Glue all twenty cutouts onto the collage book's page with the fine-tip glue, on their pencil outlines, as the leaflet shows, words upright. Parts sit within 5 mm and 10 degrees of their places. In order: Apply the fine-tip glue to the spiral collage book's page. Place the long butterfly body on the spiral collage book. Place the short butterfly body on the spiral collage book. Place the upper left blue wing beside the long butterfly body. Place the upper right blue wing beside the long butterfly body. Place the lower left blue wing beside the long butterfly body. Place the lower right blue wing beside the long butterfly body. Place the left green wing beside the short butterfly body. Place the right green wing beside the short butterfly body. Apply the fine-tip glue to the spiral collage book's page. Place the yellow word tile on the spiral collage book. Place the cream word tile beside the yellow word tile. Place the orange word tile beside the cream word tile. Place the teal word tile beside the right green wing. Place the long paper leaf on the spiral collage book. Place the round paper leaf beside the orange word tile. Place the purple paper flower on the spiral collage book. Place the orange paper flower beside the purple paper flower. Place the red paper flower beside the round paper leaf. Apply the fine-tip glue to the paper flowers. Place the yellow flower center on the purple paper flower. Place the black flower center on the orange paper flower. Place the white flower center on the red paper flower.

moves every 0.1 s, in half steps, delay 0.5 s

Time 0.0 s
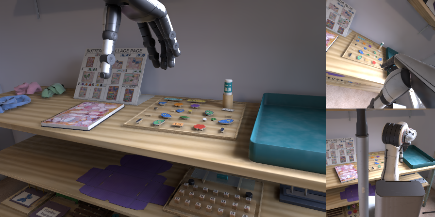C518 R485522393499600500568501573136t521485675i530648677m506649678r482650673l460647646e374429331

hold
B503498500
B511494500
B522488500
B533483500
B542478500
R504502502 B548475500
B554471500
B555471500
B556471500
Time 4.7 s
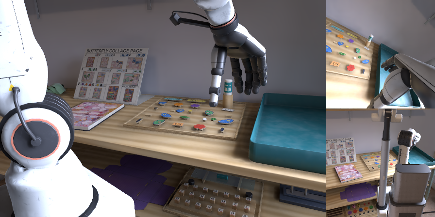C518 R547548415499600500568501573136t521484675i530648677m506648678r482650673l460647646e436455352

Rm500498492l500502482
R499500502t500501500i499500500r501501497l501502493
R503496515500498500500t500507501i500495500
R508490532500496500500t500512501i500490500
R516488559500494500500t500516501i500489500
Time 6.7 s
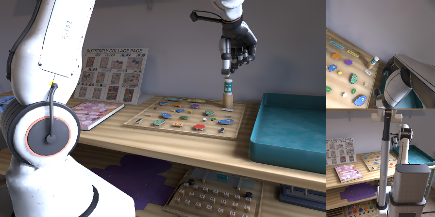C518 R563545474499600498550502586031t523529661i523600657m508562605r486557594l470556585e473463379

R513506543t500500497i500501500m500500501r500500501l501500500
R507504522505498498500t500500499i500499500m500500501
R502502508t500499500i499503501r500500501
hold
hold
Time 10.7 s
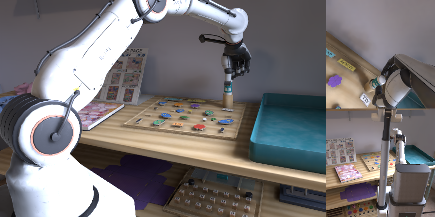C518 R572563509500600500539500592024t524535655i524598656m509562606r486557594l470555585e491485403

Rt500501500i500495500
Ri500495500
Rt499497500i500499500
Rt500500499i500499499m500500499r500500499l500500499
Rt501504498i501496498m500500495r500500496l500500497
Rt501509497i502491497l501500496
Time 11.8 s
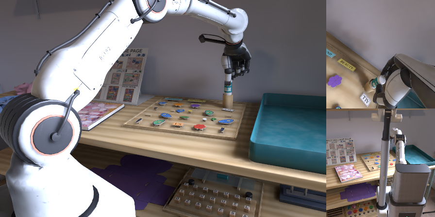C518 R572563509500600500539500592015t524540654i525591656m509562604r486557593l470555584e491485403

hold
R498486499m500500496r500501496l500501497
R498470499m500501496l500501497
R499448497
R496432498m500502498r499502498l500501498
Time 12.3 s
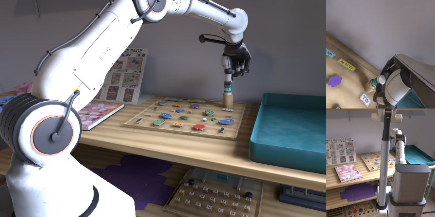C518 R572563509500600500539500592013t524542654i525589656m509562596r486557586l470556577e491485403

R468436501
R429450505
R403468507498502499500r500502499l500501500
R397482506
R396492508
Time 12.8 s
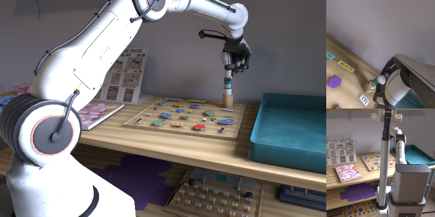C518 R572558509500600500539500592013t524542655i525589656m509563590r486558581l469558573e491485402

R396494508499502502500
R394496507
R392498506
R394498507499502502500
R393500509
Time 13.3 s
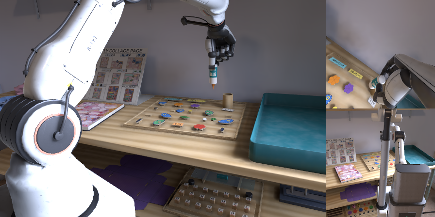C518 R553546510501600500540500592014t524542655i525589656m509564589r486561579l469560572e479473398

R392502508
R395502505500502500500
R392502506
R394504507
R394508507499500502500
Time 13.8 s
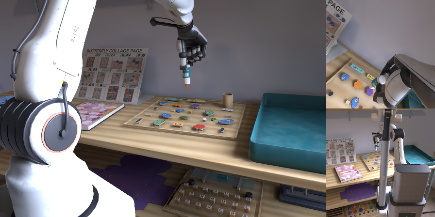C518 R524546513500600500542500591014t524542655i525589656m509564589r486561579l468560572e464465391

R394506507499502502500
R392508506
R395510505499502502500
R394510507
R399512507
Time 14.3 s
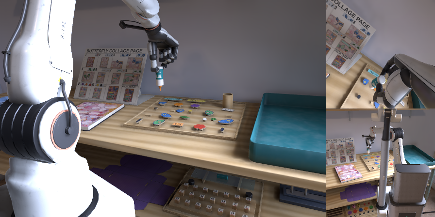C518 R495547516501600500543499590014t524542655i525589656m509564589r486561579l468560572e454461387

R397518506499500502500
R401520506499502502500
R418522506
R437524503
R463520501
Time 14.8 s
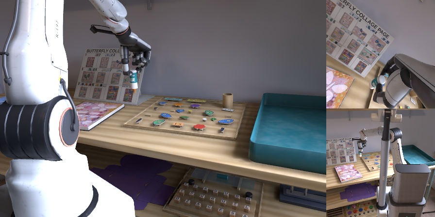C518 R466550518501600500545500589014t524542655i525589656m509564589r486561579l468560572e446460386

R483514498
R496508498
hold
hold
hold
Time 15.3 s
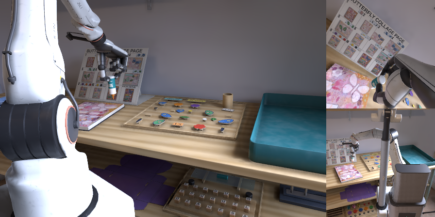C518 R442557520501600500546500589014t525542655i525589656m509564589r486561579l468560572e440462390

hold
hold
hold
hold
R502498496
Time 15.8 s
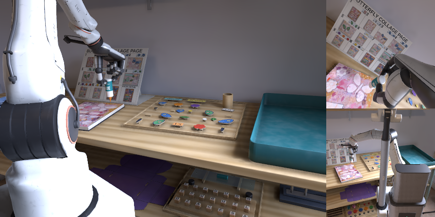C518 R439559521500600500546500589014t525542655i525589656m509564589r486561579l468560572e440462391

R503502495500502500500
R503508495
R501510494
R500508496
R500506496502500501500
R501508498
R501508498
R501508498
R500506496
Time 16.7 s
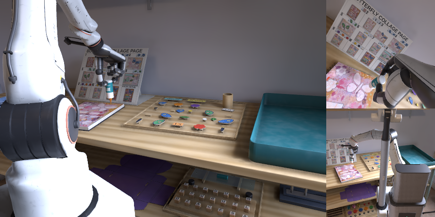C518 R440561520500600499547501588014t525542655i525589656m509564589r486561579l468560572e440462391

R502506496
R501504498
R501504498
R499504497
R499504497
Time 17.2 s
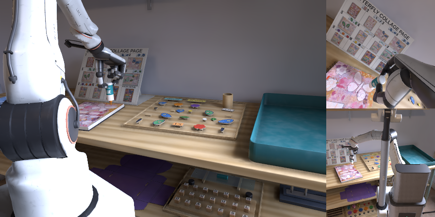C518 R440564520500600500547500588014t525542655i525589656m509564589r486561579l468560572e440462392

R501498498
hold
hold
hold
hold
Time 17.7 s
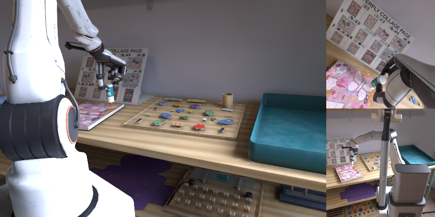C518 R440565520500600500547500588014t525542654i525589656m509564589r486561579l468560572e440462392

hold
R499490497
R499486497
R501486498
R501490498
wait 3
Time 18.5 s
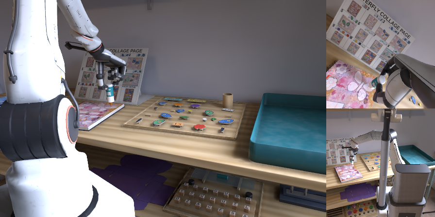C518 R440565520500600500547500588014t525542655i525589656m509564589r486561579l468560572e440462392

R483494482
R464492465
R459494462
R465502468
R481510481
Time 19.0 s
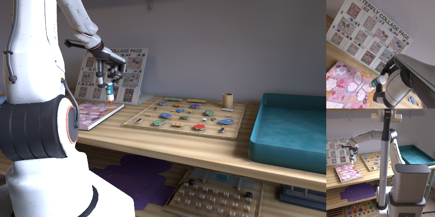C518 R440563520500600500547500588014t525542655i525589656m509564589r486561579l468560572e440462391

R493514492
R499510497
R501500498
R503488499
R502482501
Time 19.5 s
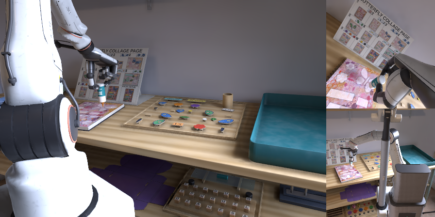C518 R431563512500600501547499588014t525542655i525589656m509564589r486561579l468560572e438460386

R497484514
R493490530
R492498536
R493504530
R496510516
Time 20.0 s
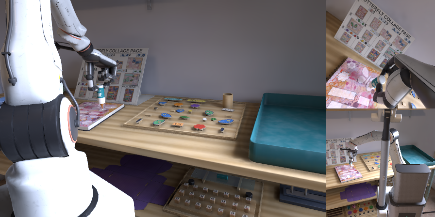C518 R431564512500600500547500588014t525542655i525589656m509564589r486561579l468560572e438460386

R500512504
R501508498
R501500498
R501488498
R500480500
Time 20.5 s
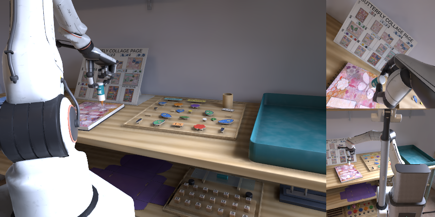C518 R429563520500600499547501588014t525542655i525589656m509564589r486561579l468560572e437463392

R493482517
R487490536
R486498543
R488502539
R493510521
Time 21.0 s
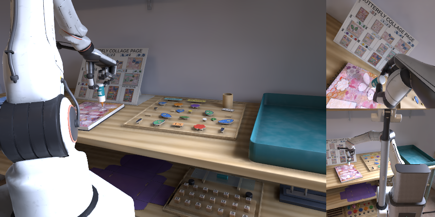C518 R430564520500600500547500588014t525542655i525589656m509564589r486561579l468560572e437463393

R498514504
R499508497
hold
R501490498
R499482493
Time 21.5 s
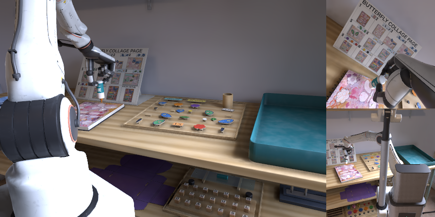C518 R427563530500600499547501588014t525542655i525589656m509564589r486561579l468560572e435467400

R490482476
R480488457
R476494451
R480502457
R486512475
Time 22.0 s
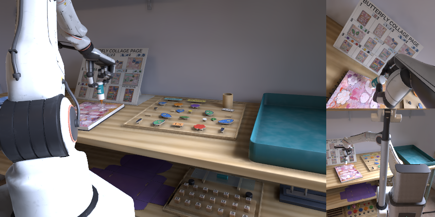C518 R426564530500600500547500588014t525542655i525589656m509564589r486561579l468560572e435468401

R496516491
R501510498
hold
R501490498
R498480495
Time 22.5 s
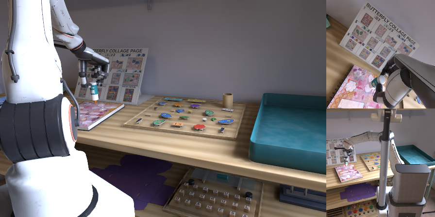C518 R421563520500600501547499588014t525542655i525589656m509564589r486561579l468560572e434464394

R483478477
R464484456
R451486442
R447488438
R446494435
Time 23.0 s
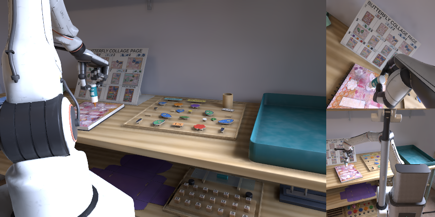C518 R421564520500600500547500588014t525542655i525589656m509564589r486561579l468560572e434464394

R443498433
R446498435
R446500435497500501500
R452504441
R457508450
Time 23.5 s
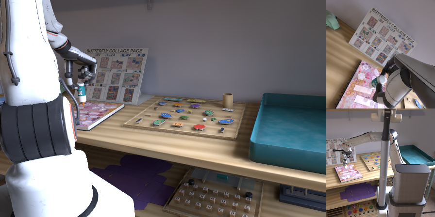C518 R410560507500600501547499588014t525542655i525589656m509564589r486561579l468560572e433460385

R463510455
R473510465
R487514482
R495516493
R501510498
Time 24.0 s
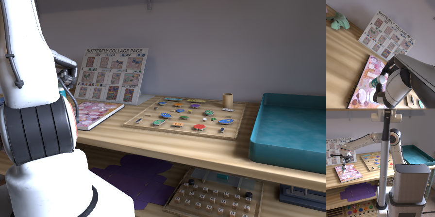C518 R395561490500600501547499588014t525542655i525589656m509564589r486561579l468560572e432457375

hold
R503490499t501508497i501493498
R502486501
R500486500
R501492498
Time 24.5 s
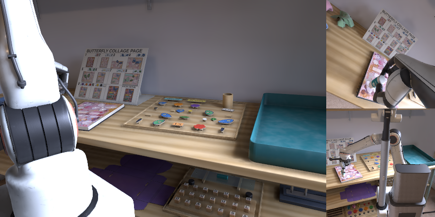C518 R390565484500600500547500588014t525542655i525589656m509564589r486561579l468560572e431457374

R501494498
hold
hold
hold
hold
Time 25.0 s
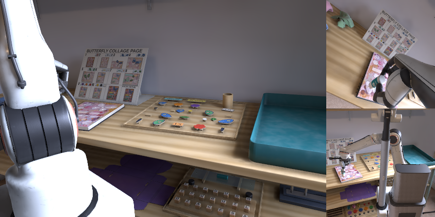C518 R390563485500600500547500588014t525542654i525590657m509564589r486561579l468560572e431457373

hold
R503500499
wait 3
R517496498
R531496496
R537500495
R530506495
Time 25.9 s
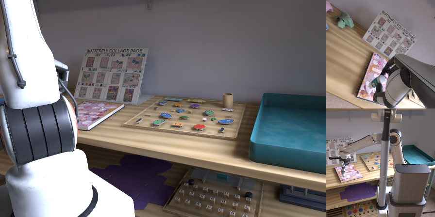C518 R390563485500600500547500588014t525542654i525590657m509564589r486561579l468560572e432457373

R519512499
R508514498
R501508498
hold
R501492498
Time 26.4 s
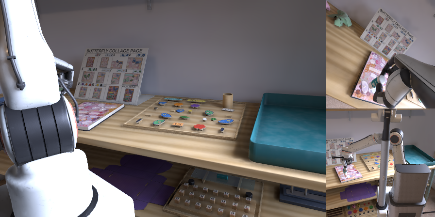C518 R396563484500600500547500588014t525542654i525590657m509564589r486561579l468560572e434456371

R504486497
R516484500
R527488501
R531496501
R527504501i501492496
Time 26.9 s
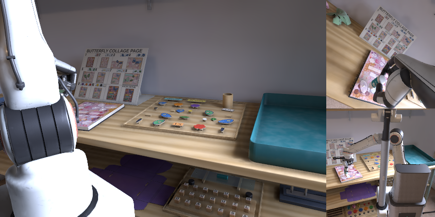C518 R398565484500600500547500588013t525542654i525590657m509564589r486561579l468560572e434456371

R516512500
R505514498
R501508498
hold
R501494498
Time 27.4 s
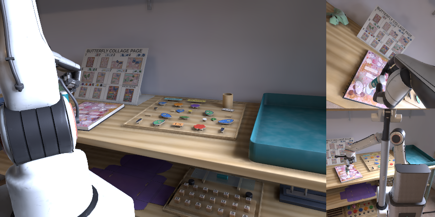C518 R403563484500600500547500588013t525542654i525590657m509564589r486561579l468560572e436456369

R501488498
R501488498
R501490498
hold
hold
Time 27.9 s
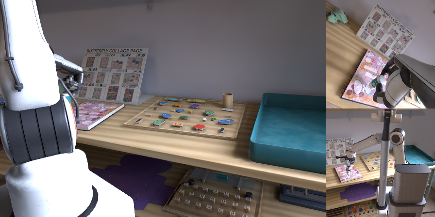C518 R404565484500600500547500588013t525542654i525589656m509564589r486561579l468560572e436456370

hold
R506486501
R517472502
R538462505
R562462506
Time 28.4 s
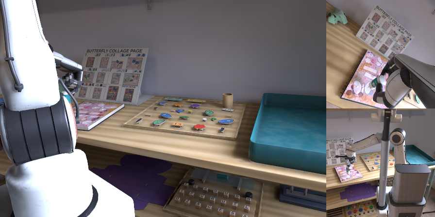C518 R404563484500600500547500588013t525542654i525589656m509564589r486561579l468560572e436456369

R585466511500498500500
R600470513
R608474515
R606478514501500498500
R608480515
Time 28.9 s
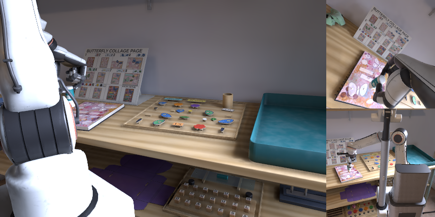C518 R410557485500600500547500588013t525542654i525589656m509564589r486561579l468560572e438455366

R608482515501498498500
R608484515
R608486515t500507498
R608486515502500496500
R611488514
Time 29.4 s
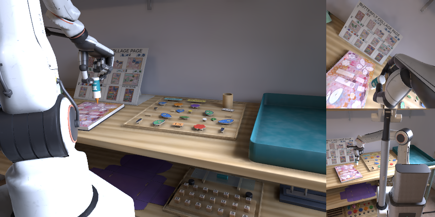C518 R437551489499600499546501589013t525542654i525589656m509564589r486561579l468560572e443454360

R609488513503498499500
R609490513
R608490515
R606492514502500496500
R606494514
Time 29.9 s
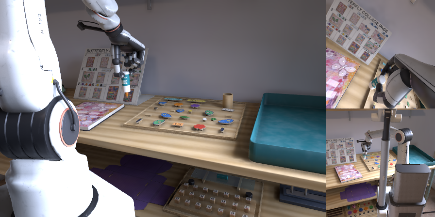C518 R466547494499600499544501590013t524542654i525589656m509564589r486561579l468560572e444455363

R609494513501498498500
R609494513
R609494513
R606496514502500496500
R604496513
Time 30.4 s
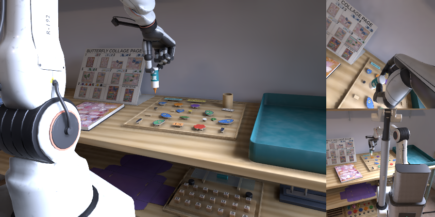C518 R496545498499600500543500590013t524542654i525589656m509564589r486561579l468560572e450456371

R606498514501498498500
R606498514
R606500514
R607502512504500497500
R604506513
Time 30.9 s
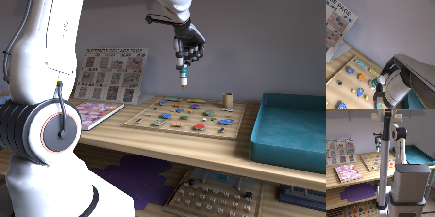C518 R526544503500600499541501591013t524542654i525589656m509564589r486561579l468560572e461461383

R599508514501498498500
R584512513
R562516508
R532514504
R512512499
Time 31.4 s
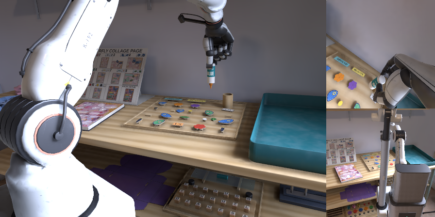C518 R555545507499600499540501592013t524542654i525589656m509564589r486561579l468560572e478472395

R500506500
hold
hold
hold
hold
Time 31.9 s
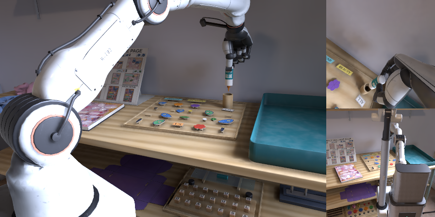C518 R573549509499600499539501592013t524542654i525589656m509564589r486561579l468560572e492486403

hold
R496496498
hold
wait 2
R497500496
R497504496
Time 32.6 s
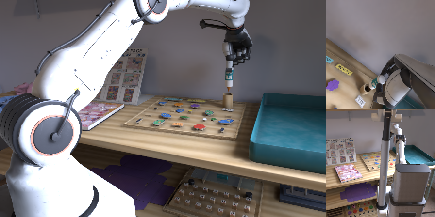C518 R573550510500600500539500592013t524542654i525589656m509564589r486561579l468560572e492486403

R496506495502500501500
R496508495
R497508496
R497508496
R497510496
R499510497
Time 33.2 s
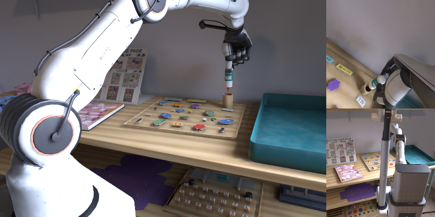C518 R572551509500600500539500592013t524542654i525589656m509564589r486561579l468560572e491485403

R501508498
R499508497
R499510497
R498510499
R498510499
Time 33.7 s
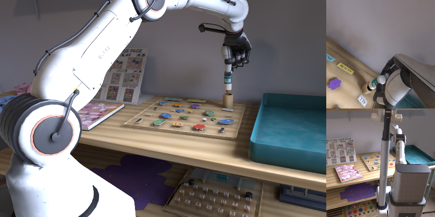C518 R572554509500600500539500592013t524542654i525589656m509564589r486561579l468560572e491485402

R499508497
R499506497
R499508497
R499510497
R499510497
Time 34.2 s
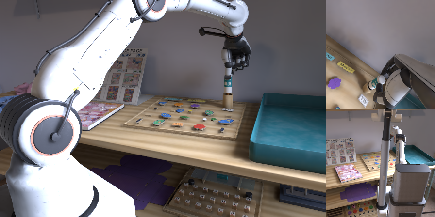C518 R572557509500600500539500592013t524542654i525589656m509564589r486561579l468560572e491485403

R498512499
R498496499
hold
hold
hold
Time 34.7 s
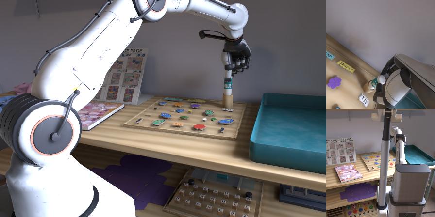C518 R572560509500600500539500592013t524542654i525589656m509564589r486561579l468560572e491485403

R499496497
hold
R499494497
R498486499
R498484499
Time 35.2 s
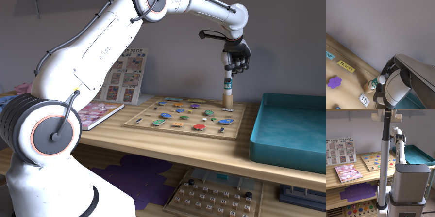C518 R572560509500600500539500592014t524542654i525589656m509564589r486561579l468560572e491485403

R499490497
R499496497
hold
hold
R499500497
R501504498
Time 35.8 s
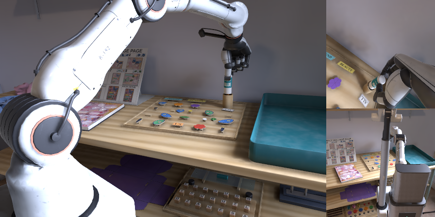C518 R572558509500600500539500592014t524542654i525589656m509564589r486561579l468560572e491485403

R502508496
R502508496
R499508497
R499508497
R499510497
R499508497
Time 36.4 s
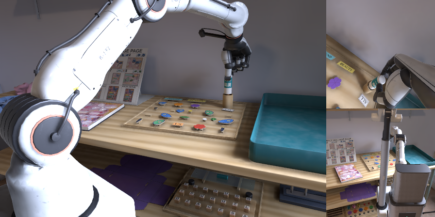C518 R572559509500600500539500592014t524542654i525589656m509564589r486561579l468560572e491485403

R498508499
R500506500
hold
R499500497t500506498i501493497
Rt500502499i500497499
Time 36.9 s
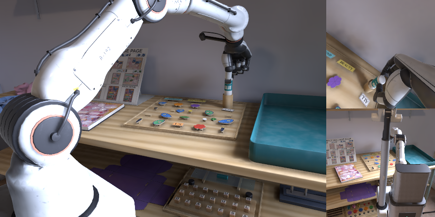C518 R572562509500600500539500592014t524542654i525589656m509564589r486561579l468560572e491485403

Rt500499500i500501500
Rt500499500
Rt500498500i500502500
Rt500498500i500502500
Rt499495501i499506500m500499502r500499501l500499501
